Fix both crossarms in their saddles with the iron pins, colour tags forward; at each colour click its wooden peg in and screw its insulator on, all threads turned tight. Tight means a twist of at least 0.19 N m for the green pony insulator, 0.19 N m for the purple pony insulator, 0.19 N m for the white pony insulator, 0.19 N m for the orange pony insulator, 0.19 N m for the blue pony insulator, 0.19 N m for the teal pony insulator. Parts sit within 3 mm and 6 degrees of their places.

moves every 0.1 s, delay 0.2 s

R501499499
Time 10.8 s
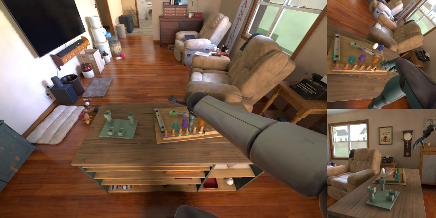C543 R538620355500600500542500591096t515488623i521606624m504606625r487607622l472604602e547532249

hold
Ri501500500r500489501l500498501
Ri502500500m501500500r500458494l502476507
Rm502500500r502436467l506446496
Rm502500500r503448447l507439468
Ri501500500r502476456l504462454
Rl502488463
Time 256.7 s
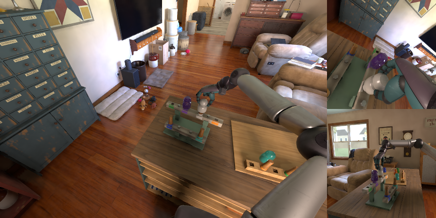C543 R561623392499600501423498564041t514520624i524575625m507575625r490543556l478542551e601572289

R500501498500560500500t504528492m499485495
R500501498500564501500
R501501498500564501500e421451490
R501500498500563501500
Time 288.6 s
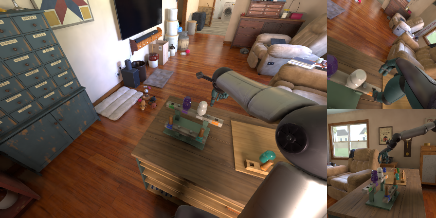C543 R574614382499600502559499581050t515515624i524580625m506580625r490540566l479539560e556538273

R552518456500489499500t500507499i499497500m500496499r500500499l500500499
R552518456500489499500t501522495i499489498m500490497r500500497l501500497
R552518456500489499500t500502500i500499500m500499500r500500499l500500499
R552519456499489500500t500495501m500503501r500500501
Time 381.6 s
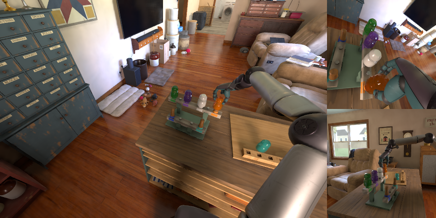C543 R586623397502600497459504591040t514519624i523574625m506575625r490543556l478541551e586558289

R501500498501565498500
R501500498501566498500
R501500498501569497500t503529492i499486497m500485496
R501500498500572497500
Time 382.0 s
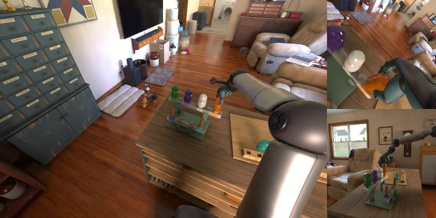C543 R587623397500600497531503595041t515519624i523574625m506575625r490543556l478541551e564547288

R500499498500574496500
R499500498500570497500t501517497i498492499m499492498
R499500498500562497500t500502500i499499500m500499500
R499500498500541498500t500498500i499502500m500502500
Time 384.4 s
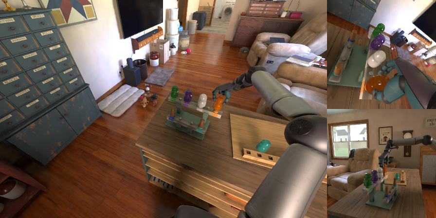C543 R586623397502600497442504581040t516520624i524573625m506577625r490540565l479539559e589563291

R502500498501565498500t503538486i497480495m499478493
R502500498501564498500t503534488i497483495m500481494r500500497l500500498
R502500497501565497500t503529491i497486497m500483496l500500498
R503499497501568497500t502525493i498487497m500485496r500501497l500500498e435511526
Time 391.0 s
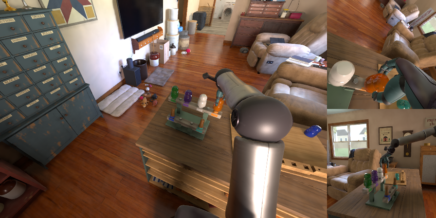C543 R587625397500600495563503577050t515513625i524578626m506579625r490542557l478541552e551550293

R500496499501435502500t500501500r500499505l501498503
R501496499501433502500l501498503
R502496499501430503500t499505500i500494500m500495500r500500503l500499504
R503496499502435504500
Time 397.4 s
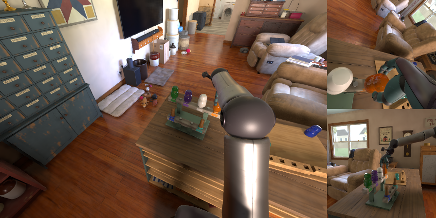C543 R587626397500600496576503565050t515513624i524577626m506579626r490542556l478542551e546552297

R500497500501435502500
R500496500501435502500
R501496500501432503500l501500501
R502495499501431504500t500506500i499494500m500494500r500499509l501498508
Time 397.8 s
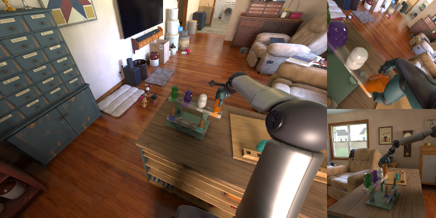C543 R586626397502600495511505599050t515513624i524578626m506579626r490541557l478541551e566548288

R503496499501435504500
R504497498501448503500t499500500i500494500m500494500
R503498498501478502500t499508499i500497499m500496498r500500501
R502499498501511501500t500525494i499490497m500488495r500500498l500500498
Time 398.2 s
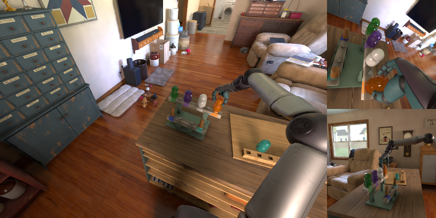C543 R586625397502600496441504581043t516516625i523573626m506575626r490540565l479539559e587561291

R501499498501541500500t502542487i498483495m499482493r500500497l501500497
R500500498501559498500t504544484i498481494m499479492r500500497
R500500498501566498500t505543484i498479494m499477492r500500497l501501497
R501500498501566498500t505540486i498481495m499478492r500500497
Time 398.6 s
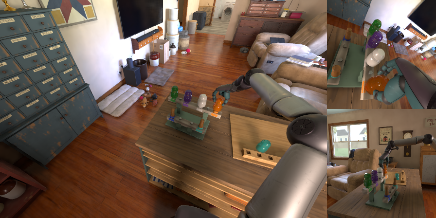C543 R586626397501600497451504587039t515519624i524571625m506574625r490540564l479539557e589562291

R502500498502565498500t504536488i497483495m499480493r500500497l500500498
R502500498501564498500t504532491i497485497m500483495r500500497l500500498
R502500498501566497500t503525494i498488498m500485496l500500498e429501520
R502500497501569497500t502522495i499489498m500487497r500501497l500501498
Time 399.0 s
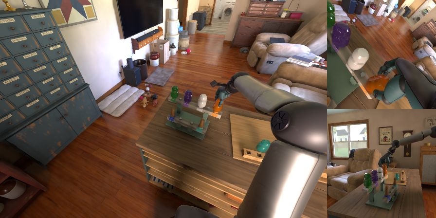C543 R586626397501600497523503597039t515519624i524571625m506575625r490540560l479540554e569549287

R502500497501572496500t501519496i499490498m500487497l500501498
R501501497500573496500t500517497m500488497
R500501498500570496500t500510498i499495499m500493498
R499501498500562497500t500501500i499500500m499499500r500500501l500499501
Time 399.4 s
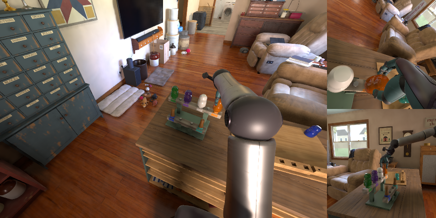C543 R587626397500600498584501554040t516519624i524572625m507575626r490541557l479541552e548551295

R498500497500541498500t500499500i500502500m499502500
R498500497499509499500t500497500i500504500m500504500
R499500497499476500500t500495500i500506500m500505499r500500502l500500502
R499499497499450501500t500496500r500499504l501500503
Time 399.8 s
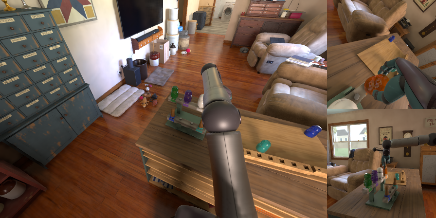C543 R587626397501600498600499493044t516517624i524574626m506577626r491541558l478540552e541567309

R500499498499436502500t499499500m500500499l501499503
R499499498499430502500t499501500i499500500m500498500r500498503l501498503
R499499499499430502500r500500502l500499503
R499499499500432501500t500501500r500500502l500500502
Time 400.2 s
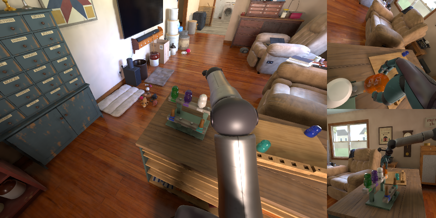C543 R587627397500600497590501544051t516514624i524579625m506580625r491540562l479539555e542557301

R500498499501434501500t500501500m500499500
R501497499501435502500r499500502l500500501
R501496499501435502500l500500501
R502495500501433503500l500500501
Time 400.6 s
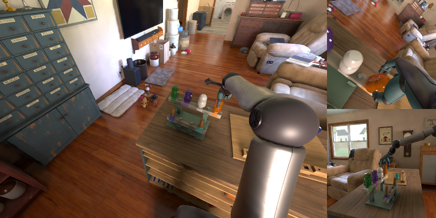C543 R586627397501600495534504594049t515515624i523579625m506579625r491539564l479539558e559548290

R502495500501430503500t500502500i500498500m500497500r500501501l500501501
R503496500501434504500t500501500i500495500m500495500
R503497499501441504500t499500500m500495500
R503498498501458503500t499500500i500495500m500495500
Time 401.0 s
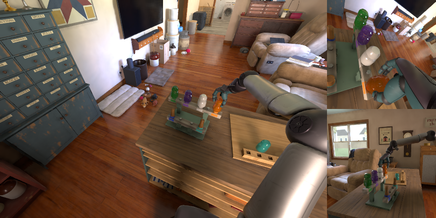C543 R586627397503600495460505592047t515515624i523578626m506577625r490540566l478539559e582556289

R502499498501476502500t499504500i500499500m500498500
Rt501523496i499491498m500491497r500500498l501500498
Rt503539489i499484496m499483494r500500497
Rt504545483i498479494m499478491l501500497
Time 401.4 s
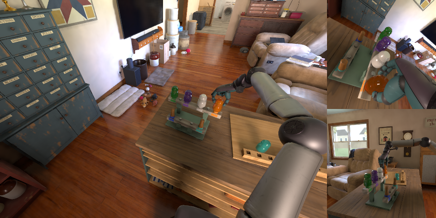C543 R586626397502600498424503565044t516515625i523573626m506574626r490540566l478539559e592569296

Rt503542485i498481495m499479492r500500497
Rt502538487i498481495m500478492r500500497l501500498
Rt501530491i498485496m500482494l500500498
Rt500523495i499488498m500486496r500500497l500500498
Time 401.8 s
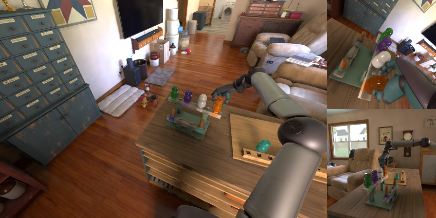C543 R586626397501600498423503564040t516519624i523572625m505575626r490540562l479539556e592570297

Rt499520496i499490498m500488497l500500498
Rt499518497i499492499r500501497l500501498
Rt499517497i499492498m500489497l500501498
Rt499519496i499491498r500501498l500501498
Rt499519496i499492498r500501498
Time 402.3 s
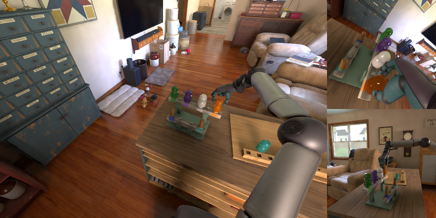C543 R586626397501600498423503564041t516517625i524572625m506574626r490540558l479540553e592570297

Rt499521495i499491498m500488496l500501499
R500499499500504500500t500526493i499488497m500485495r499501499
R500500499500517500500t500524495i499489498m500486496r499502499
R500500499500534499500t500525495
R500500498501551498500
R500501498501563498500t502525494
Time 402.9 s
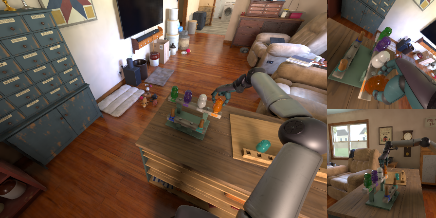C543 R586626397501600497427503568041t515517624i524571625m506574626r490542556l478541551e592569296

R500501498501567498500t502527493i498489497m500485495
R501501498501566498500t503529493i498488497m500484495
R502501498501565498500t503530492i498487496m499483494
R502501498501564498500i498487497
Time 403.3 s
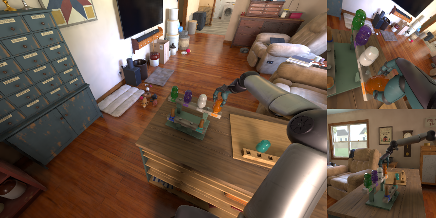C543 R586627398501600496481504598041t514517624i524571625m506575626r490543556l478541551e580554288

R501500497501566497500
R501500497501569497500e434518529
R501500497500572496500i499485496
R501500497500574496500t502528493i499486497m500483495
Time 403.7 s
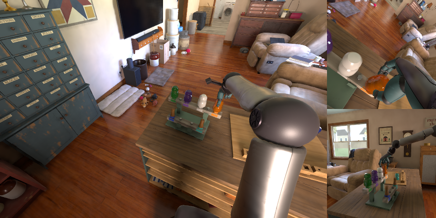C543 R587627398499600497552503586040t515518624i523572625m506575625r490543556l478541551e556548291

R500500497500569496500t500514498i499493499m500492498
R499500497500561497500t499500500i499501500m500501500
R498500497500535498500t499498500i499503500m499502500
R498500497499502499500t500496500i499504500m500504500
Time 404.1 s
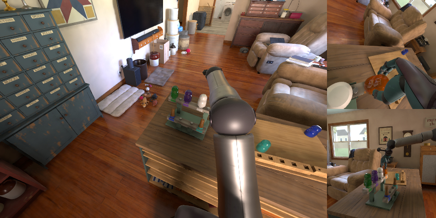C543 R587627397500600498598500522041t516518624i524572625m506575626r490543556l478541551e541560304

R499499497499469500500
R499499497499446501500
R499499498499434502500i500501500m500500499
R499499498499429502500m500499500
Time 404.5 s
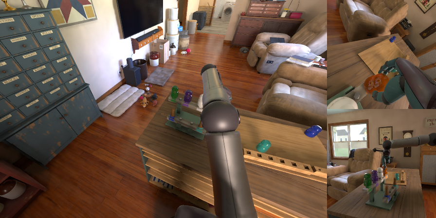C543 R587627397501600498600499504049t516514624i523577625m506579626r490543556l478541551e540565307

R498499499500430502500
R499498499500433501500i500499500
R500498499501436501500
R500497499501436501500
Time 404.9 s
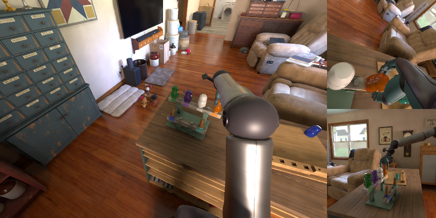C543 R587627397500600496570503571050t516513624i523578626m506579626r490543556l478541551e549550294

R500497499501436502500i500501500r500499501l500499501e581518490
R501495500501433503500r500499502
R501495500501430503500t499504500i501496500m500495499r500497510l501498508
R503495499502434504500t499505500m500494499
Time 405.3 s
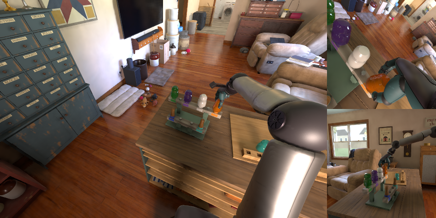C543 R586628397502600495506505600050t516513624i523577626m506579626r490543556l478541551e571550288

R503496499502443504500t499501500i500495500m500494500l501499506
R503497498501472503500t499504500m500498500
R501498499501504501500t500521496i499491498m500491497r500501499l500500499
R500499498501536499500t502538489i498483496m500484494r500500497l501500497
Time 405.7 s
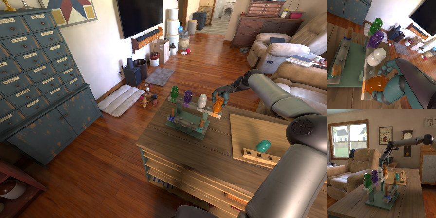C543 R586627397502600497438504578044t516515625i524573626m506575625r490540565l479539559e591565293

R499500498501556498500t504545484i498479494m500479492
R500500498501565498500t505541485i498480494r500500497l501501497
R501500498501566498500t505539486i498479494m499478492r500500497
R502500498502565498500t505535489i497481495m499480494l500500498
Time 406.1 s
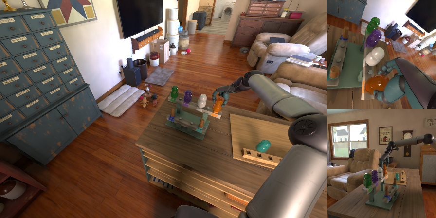C543 R586627397501600497456504590040t514519624i524572625m506574625r490540563l479539557e587559289

R502499498501565498500t504531491i497484496m499483495r500501497l500500498
R501499498501565497500t504526494i498487497m499485496l500500498
R501499498500568497500t503521495i498489497m499487496r500501497l500501498
R501499497500571497500t503518496i498490498m499489497r500501497l500501498
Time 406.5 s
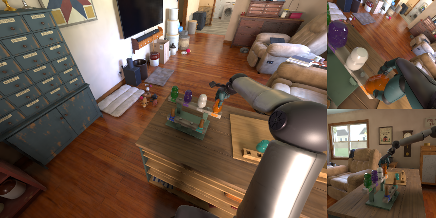C543 R586627397500600497528503596039t515519624i524572625m507575625r490540560l479540554e565548288

R501499497500574497500t502517496
R500499497500572496500t501511498i499493499m500492498r500500499
R499499498500564496500t499503500i500498500m500498500r500500501l500500501
R498499498500547497500t499499500i500501500m500502500
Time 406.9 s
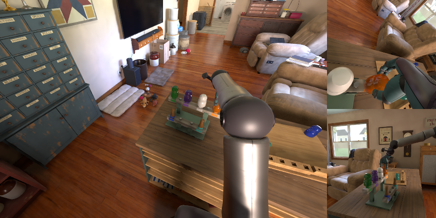C543 R587627397499600498588502548040t517519624i524573625m506575625r490541557l478541552e544554298

R498499497500515499500t500497500i500504500m500503500r500500501
R499499497499487500500t501495500i500505500m500504500
R499499497499472501500
R499499498499470501500
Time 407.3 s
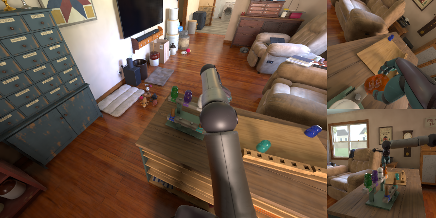C543 R587627397502600498600498493045t516517624i524575625m506578626r490541558l478541553e540568310

R500499499500473501500t500499500m500499500
R500499499500475501500
R500499498500475500500
R500499498500471501500
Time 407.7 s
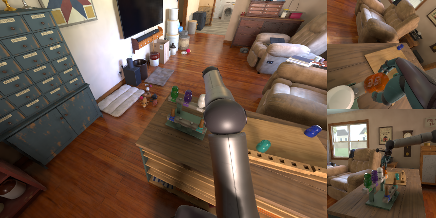C543 R587627397501600497597500523052t516513624i524579625m506580626r490541558l478541553e540560304

R500499499500458501500
R500499499500446502500m500499499
R501499498500439502500i500499500
R501498498500438502500
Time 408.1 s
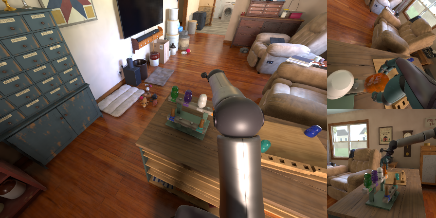C543 R587628397501600497584501554052t516513624i524579625m506580626r490541558l478541553e544553297

R500498499500438502500
R500497499500437502500
R501496499501435503500
R502496499501432503500
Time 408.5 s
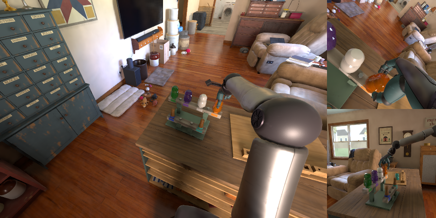C543 R586628397502600495530504595051t516513624i524578625m506579625r490541558l478541553e563548289

R502496499501433504500t499511500i499495500m500490500r500499508l501498507
R503497499501439504500t499512500
R502498498500452503500t499500500i499495500m500495500
R502499498500471502500i500495500m500501500
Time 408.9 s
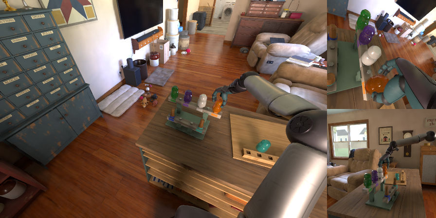C543 R586627397503600496457505590048t516514625i524577625m506577625r490541560l478540554e585558290

Rt497515497i500494499m500492497r500500499l500500499
Rt501535491i499487497m500484495r500500497l500500498
Rt504548482i498479493m499477491l501500497
R500499498r500500497
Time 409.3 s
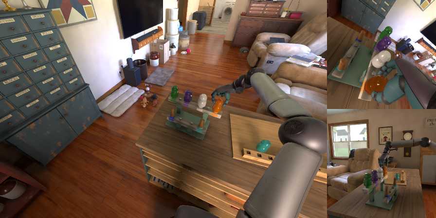C543 R586627397502600498424503565043t517515625i524572626m506574626r490540566l479539559e592570296

Ri497478493m500475490r500500497l501501497
Rt503543484i497479494m500476491
R500499499500504500500t502539486i497482494m500477492r500500497l500500498
R500499499500513500500t502535488i497484495m500480493r500500497l500500498
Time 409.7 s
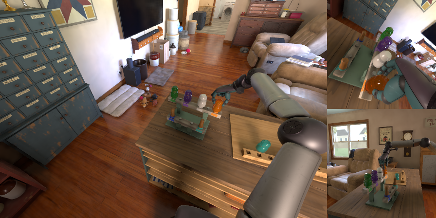C543 R586627397502600498424503564039t517519624i525571625m505574625r490540562l479539556e592570297

R500499499500522500500t502532490i497486496m501482494l500500498
R500499498500528499500t503530492i497487497m500483495r500501498l500501498
R501499498501530499500t504529492i497488497r500501498
R501499499501531499500t506528493l500501499
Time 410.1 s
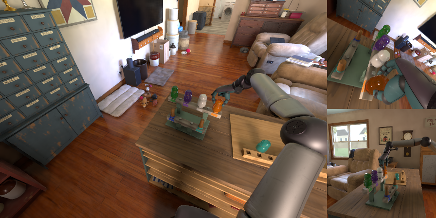C543 R586627397501600497431503572039t515518624i525570625m506574625r490540559l479539553e591567294

R502499499501528499500t508527493i498488497m500483495r499501499l500501499
R502499499501523499500
R502499498501517499500t509528493r500501499l500501499
R502499498500513499500t509530492i497487496m499482494r500502499
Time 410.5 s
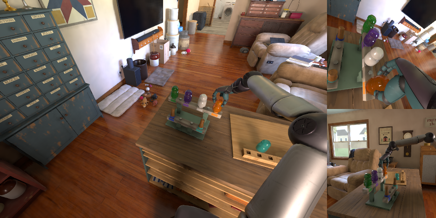C543 R586627397501600497458503591040t513518624i524571625m506575626r490541557l478541552e586558289

R501499499500500500500
R501499499t513530492m498481494
hold
R501499498500499500500t514531492i497487497
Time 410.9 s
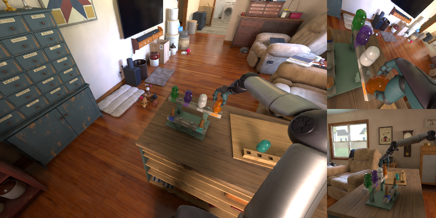C543 R586627397501600498471503596040t511518624i525570625m507575626r490543556l478542551e583555288

hold
Rt513528493i497488497m499483495
R501499499t506513498i498494499m500492498
Rt499499500i500500499m500501500
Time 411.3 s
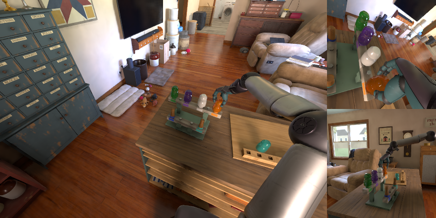C543 R586627397501600498467502594040t513518624i525571625m506575626r490543556l478542551e584556288

Rt499497500i500502500m500502500
Rt500496500i500504500m500504500
Rt501489499i499513500m500512499r500499502l500499501
Rt502490500i499516500r500498506l501498505
Rt502493500i499511500m500506499r500499504l500499504
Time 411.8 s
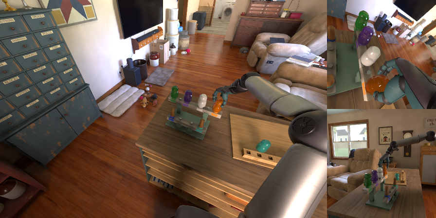C543 R586627397501600498467503595046t513515624i525574625m507578626r490543556l478542551e584556288

Rt501499500i499503500r500497504l500499503
Rr500498504l501498503
Rl501498503
hold
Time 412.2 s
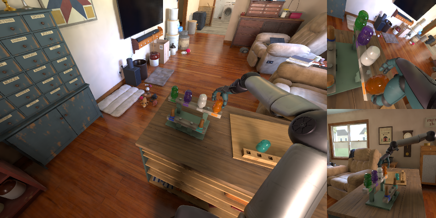C543 R586627397501600498468503595066t515506624i524588625m507587625r490541561l478540555e584556288

Rr500500502l500500502
R500488498
R500474498r500501501
R500461499r500501501l500501501
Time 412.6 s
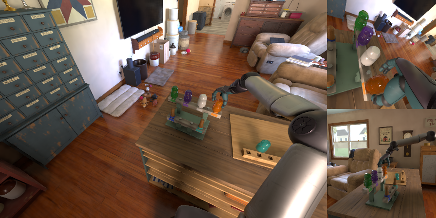C543 R586627397501600498468503595065t514507624i524587625m507587625r490539565l479538558e584556288

R500458499
R500467499
R501480498
hold
